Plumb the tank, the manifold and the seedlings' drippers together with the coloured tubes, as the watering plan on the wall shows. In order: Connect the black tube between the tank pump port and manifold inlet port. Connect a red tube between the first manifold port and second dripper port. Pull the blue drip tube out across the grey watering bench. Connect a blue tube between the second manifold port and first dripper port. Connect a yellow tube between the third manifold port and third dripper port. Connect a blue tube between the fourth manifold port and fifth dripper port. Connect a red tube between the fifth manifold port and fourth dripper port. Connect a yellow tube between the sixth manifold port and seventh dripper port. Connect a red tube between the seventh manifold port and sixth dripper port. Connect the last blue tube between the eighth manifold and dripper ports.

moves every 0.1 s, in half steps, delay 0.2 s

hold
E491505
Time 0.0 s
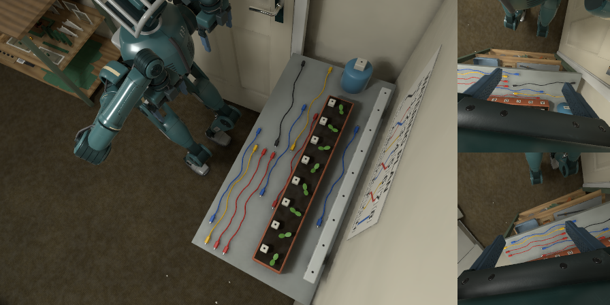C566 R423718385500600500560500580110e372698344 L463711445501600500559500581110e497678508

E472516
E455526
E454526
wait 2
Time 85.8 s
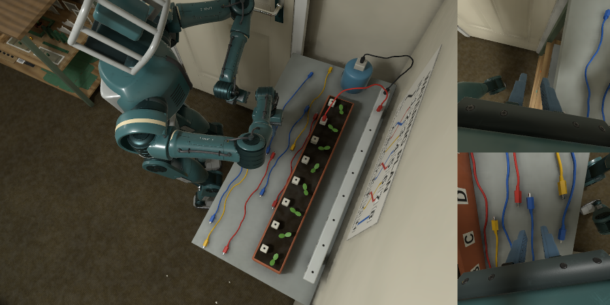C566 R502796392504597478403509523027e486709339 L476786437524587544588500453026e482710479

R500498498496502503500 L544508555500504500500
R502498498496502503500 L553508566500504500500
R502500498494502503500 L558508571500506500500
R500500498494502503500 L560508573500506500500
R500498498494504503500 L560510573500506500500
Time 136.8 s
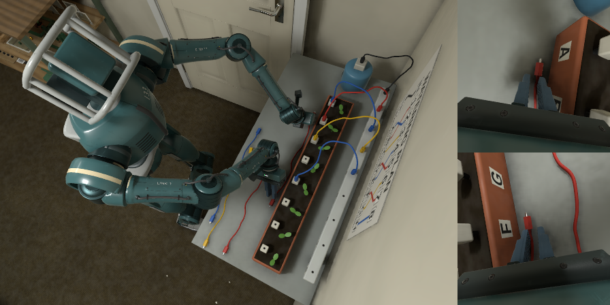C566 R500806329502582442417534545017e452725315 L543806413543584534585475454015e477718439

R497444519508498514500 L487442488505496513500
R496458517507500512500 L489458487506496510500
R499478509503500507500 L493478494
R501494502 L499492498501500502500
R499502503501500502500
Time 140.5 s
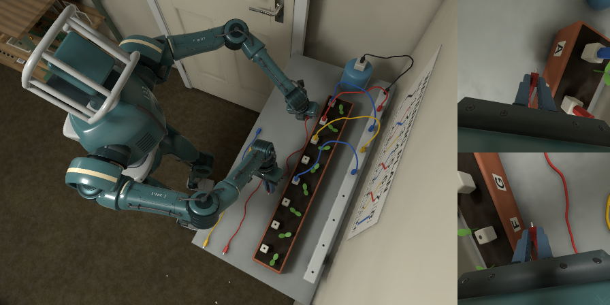C566 R499793332510593465423530556013e452712297 L540794408529595514591477465014e476711449

R502458484525510481500 L476472445468482502500
R500460485525510481500e470476436 L478472444468482502500
R500458485525508481500e467480440 L479472446468482502500e496494512
R500458485525508481500 L478470444468482502500
R502456484525510482500 L478470444468482502500
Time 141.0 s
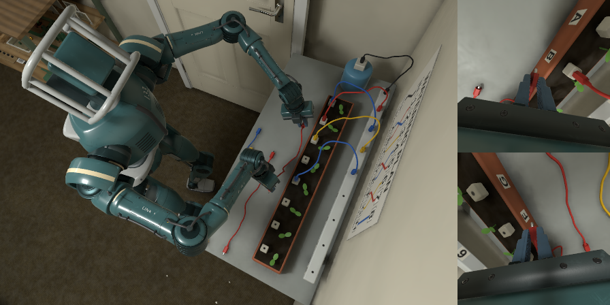C566 R499780329526596486433528569013e445705278 L533785393527596490595472489014e474709455

R503456486523510482500 L477472447468484502500
R503456486523508482500 L479470446468484500500
R500456485525508481500 L479468446468482502500
R502458484525510482500 L479470446470482501500
R513462484523510482500 L482472449470482501500
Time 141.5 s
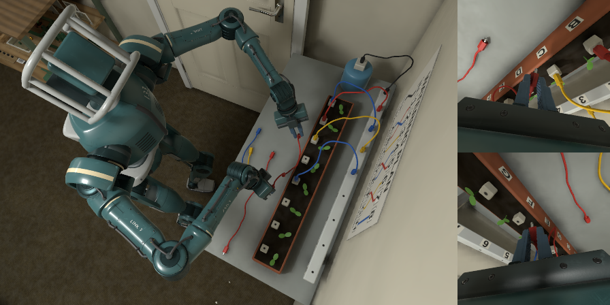C566 R500767325544590506445521581013e431704261 L526776377530589464595475516014e473710459

R527468487523508482500 L489476455470484501500e499504503
R550480491521508483500e490506491 L499484466472486500500
R574490492517508483500 L510494477475488497500
R593498495514508481500 L517500484475488497500
R600504497515508483500 L521502487478488498500
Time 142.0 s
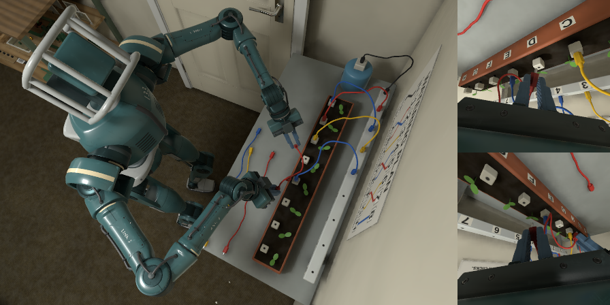C566 R506759321558579519455512588013e425705255 L523769365535578448592482535014e472711460

R604502495515508483500 L522502489478488498500
R604502495514510481500e534522538 L521500487478488498500
R602504496514510481500e537520544 L520502490478488498500
R602504496514508481500 L519502488478488498500
R597504496513508484500 L519502488478488498500
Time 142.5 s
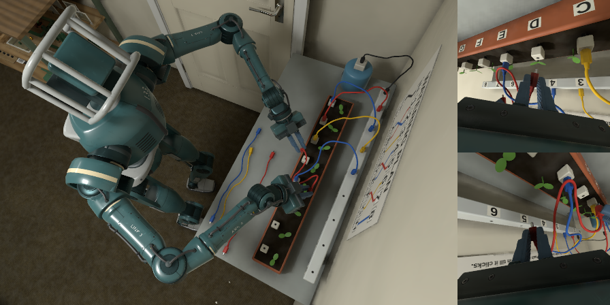C566 R533759320572566524464507593013e434711263 L528769361543565437587490549014e471718461

R588502495511508485500 L519500488480490497500
R568502497508506488500 L515502494486492497500
R544502498507504491500 L507500497491494499500
R523500497 L503500497
L501500497497500499500
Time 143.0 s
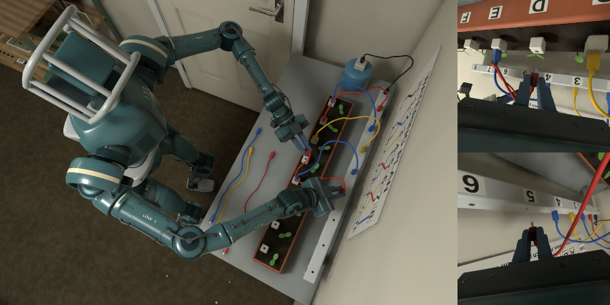C566 R557759318582552525470501595013e444717278 L533770359551552431581499558014e469726460

R500500500500502500500
hold
hold
R500500500
hold
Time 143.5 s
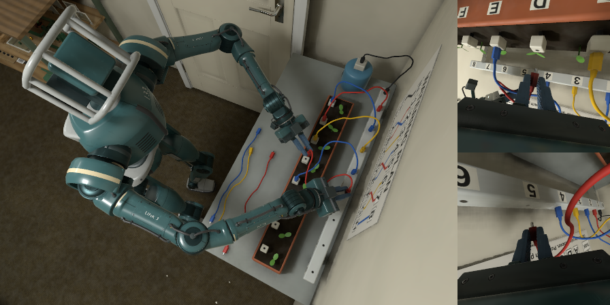C566 R560759318583550524472500596013e445718280 L533770358551550430581500559014e469728460

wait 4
R500502500
R500508500 L497508499
R497516499 L494516500
R496526500 L491526499
R496532500 L493532498
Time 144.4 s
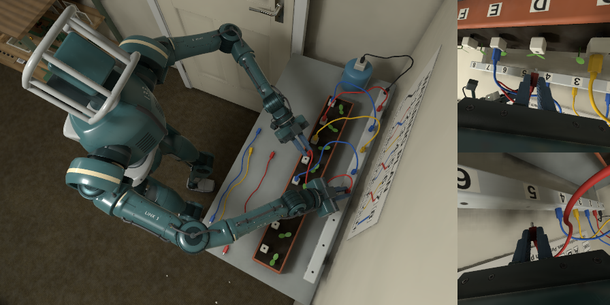C566 R560761318583550524472500596013e445719280 L533772358551550430581500559014e468729460

R497532499 L496534500
R497530499 L498530501
R500528500 L500528500
R498532501e504504509 L500532500
R500534500e504504509 L500534500
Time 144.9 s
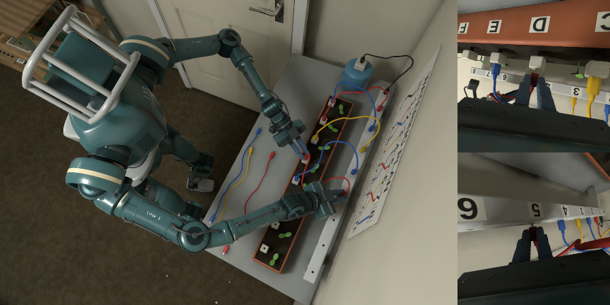C566 R559768317584549524472500596013e444723281 L532778358552549430581500559013e467733459

R500534500 L499534498
R500528500
L499528498
R500522500 L499522498
R500514500 L499514498
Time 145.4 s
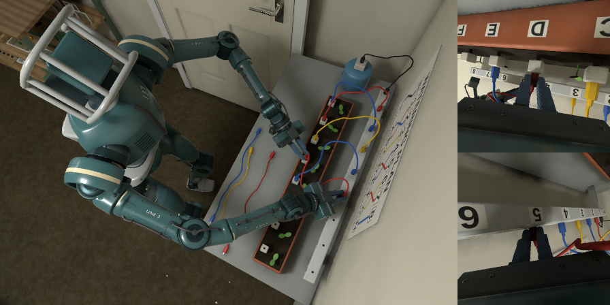C566 R559769317585547525472500596013e445724283 L532780358553547429580499559013e466736459

R500506500 L499506498
R500500500 L499500498504500505500
R500498500 L499498498
hold
hold
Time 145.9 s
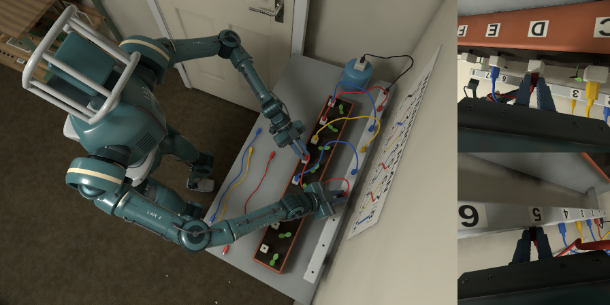C566 R559769317583549525472500596013e444723282 L532780358552550430580500559013e466734459

hold
hold
R498496501
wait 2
R498496501500498500518 L497498499500500500517
hold
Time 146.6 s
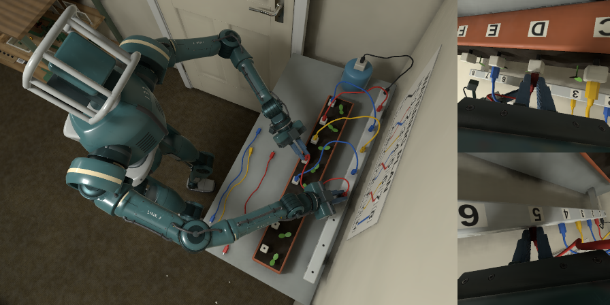C566 R559769317583550524472500596013e445723282 L532780358551550430580500559013e467734459

R497500499500500500500
hold
R499500498
R490492497 L495492509
R474482495498500501500 L489482515502500499500
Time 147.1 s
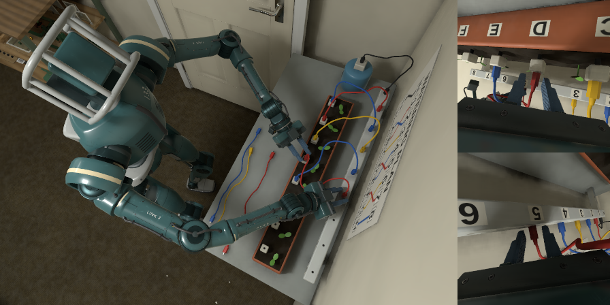C566 R559769318583550525471500596031e444722281 L531779358551550430580500559030e467734459

R451476496496498506500 L484476519507504502500
R428472498491496510500 L480476519513508501500
R413478502488492513500 L482480514520510501500
R403484506485490517500 L483486507522512502500e517446500
R400488508484490519500e466462453 L484488504523512504500
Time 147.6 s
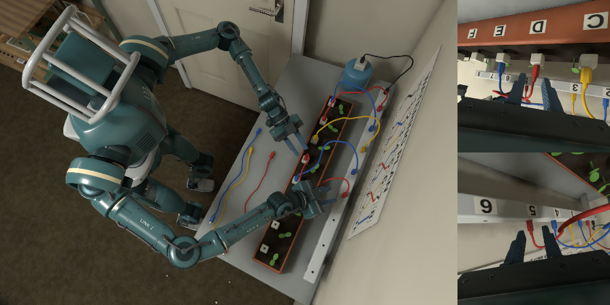C566 R543763317579557524468504595031e436719268 L527774363548557433583495555030e467726464

R399490510485490521500e467464459 L485488506525514503500
R397488511485490521500e470468467 L484488504525514503500
R396488509484490519500e471466471 L484490504525514503500
R400492508485490521500e475466475 L484492504525514503500
R403498504483490522495 L482494503527512502496
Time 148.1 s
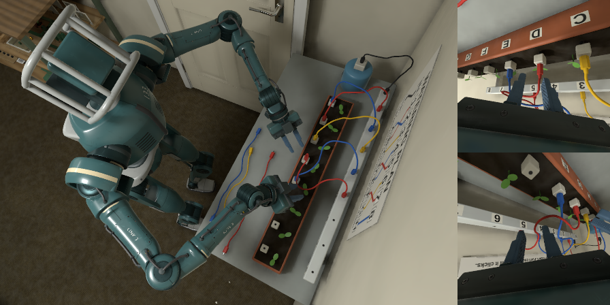C566 R518759320567571521460510591031e429711258 L523771364539571441589486543030e470715462

R411508497481488523500 L475500503527512504500
R420518489482488524500 L468510506530512505500
R428532481481486527500 L461522505530512505500
R435540476479486528500 L458526504533512506500
R436542474476486527500 L457528504533512508500e515480462
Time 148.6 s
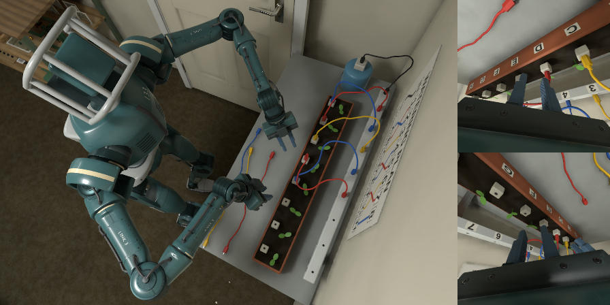C566 R494760319549586515449515584026e422705253 L516772365531585458594480527026e473709458

R438540473476486527500 L457526504533512506500
R438538473478486526500e500490500 L457526506533512506500
R438538475478486526500 L457526506533512508500
R438538473478486526500 L457526506533512508500
R438538473478486526500 L457526506533512506500
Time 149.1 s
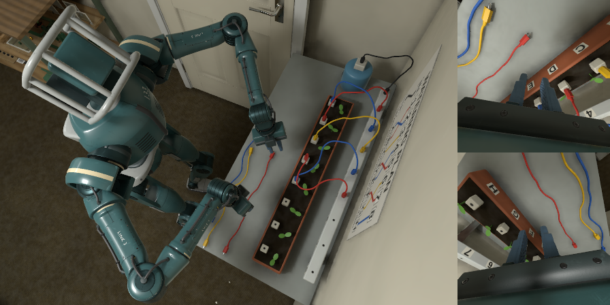C566 R475772311523597498432517572026e421703252 L503780367521597486598480508026e477704445

R438536473478488526500 L457524506533512506500
R438534473478488526500 L457522506533512506500
R439534470478486526500 L459522505533512506500
R439534470478486526500 L457522506533512508500
R440534472478486526500 L457522506533512508500
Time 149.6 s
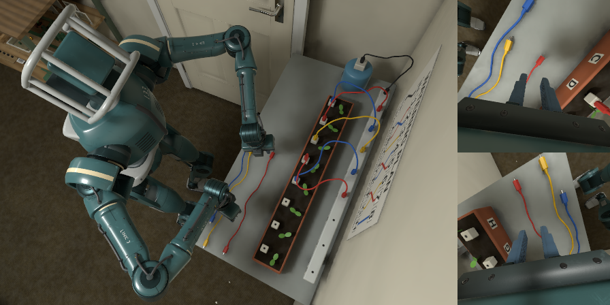C566 R459781305502598482421513560026e422705253 L493786369516598512599485492026e479704434

R440534474477488524500e519510514 L459522505533512506500
R442532473479488523500e520508518 L461520505532512505500
R447526476481488523500e517512515 L464518506530510505500
R460520481485492517500e510516509 L472512505521508505500
R474514489489494511500 L482510503514506503500
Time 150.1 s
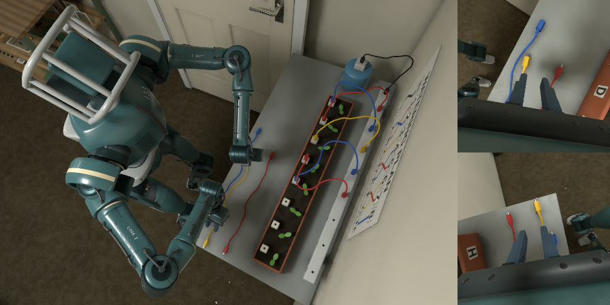C566 R442790297483591461412504548026e426708256 L481791371513590540597496478026e478708417

R487506494 L492504501
L497502499503500501500
hold
hold
hold
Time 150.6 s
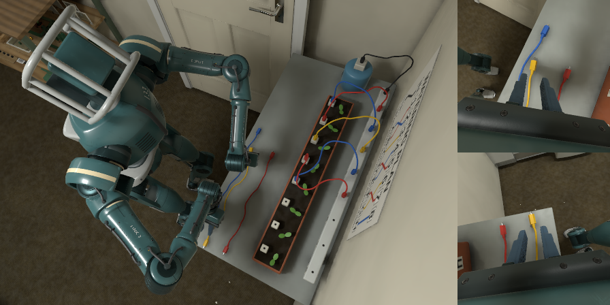C566 R437793295478587455410500544026e428710258 L478793371513586549597500474026e477710411

hold
R500502500
R503504501
hold
R500500500
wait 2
R498510494 L501512508500500500497
R495524487 L503524514
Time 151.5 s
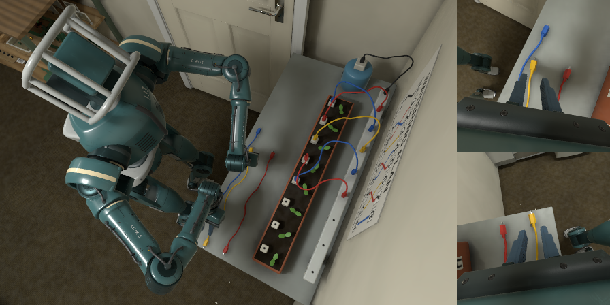C566 R438793295478587455410501544026e428710258 L478793371513586549597500474026e477710411

R492540480501498502500 L506540521500498500500e500516506
R492550473 L509552529
R491548471500498500500 L509552529
R491542478 L508544525
R492530484 L505532517
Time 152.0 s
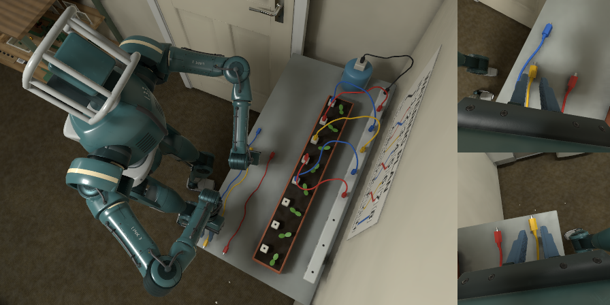C566 R436803290478587455410500544026e426714256 L480803377512586549597500475023e477714413

R496518489 L503520512
R498508494
hold
R500504500500500500475 L501506504500500500477
hold
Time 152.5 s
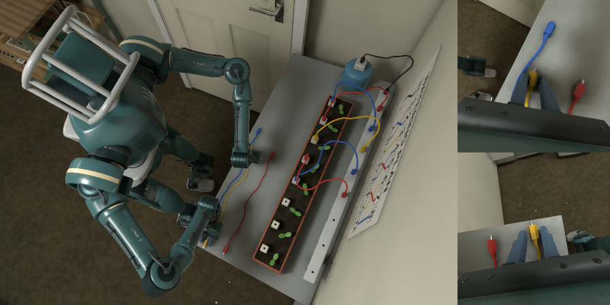C566 R434808287479587455410500543026e424717255 L480808380512587548597500475023e477718415

hold
hold
hold
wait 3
R506492504505500496500 L502494495494500500500
R510478513510500494500 L499480486488500503500
